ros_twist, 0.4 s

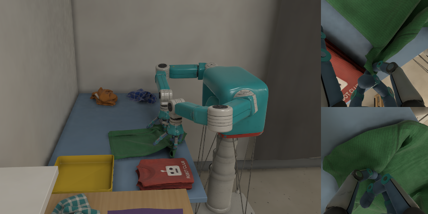R 383 -49 14, 0 1 -100, 2 100 1, 0, tips 0 -2 119, -17 0 79, 0 7 122, -98 0 106. L 378 249 72, 0 0 -100, -2 -100 0, 0, tips 0 3 120, 99 0 106, 0 -10 123, 17 0 79. Base. Camera 635 1449 786, -14 -91 -38, -99 13 4

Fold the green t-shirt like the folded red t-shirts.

right_twist: {linear: {x: 0.000, y: 0.000, z: 0.000}, angular: {x: 0.00, y: 0.00, z: 0.00}}
right_gripper: {position: 0.000}
right_thumb: {thumb_x: 0.000, thumb_y: 0.000, thumb_z: 0.000}
right_index: {index_x: 0.000, index_y: 0.000, index_z: 0.000}
right_middle: {middle_x: 0.000, middle_y: 0.000, middle_z: 0.000}
right_ring: {ring_x: 0.000, ring_y: 0.000, ring_z: 0.000}
left_twist: {linear: {x: -0.008, y: 0.034, z: -0.014}, angular: {x: 0.00, y: 0.00, z: 0.00}}
left_gripper: {position: 0.000}
left_thumb: {thumb_x: 0.000, thumb_y: 0.000, thumb_z: 0.000}
left_index: {index_x: 0.000, index_y: 0.000, index_z: 0.000}
left_middle: {middle_x: 0.000, middle_y: 0.000, middle_z: 0.000}
left_ring: {ring_x: 0.000, ring_y: 0.000, ring_z: 0.000}
cmd_vel: {linear: {x: 0.000, y: 0.000}, angular: {z: 0.000}}
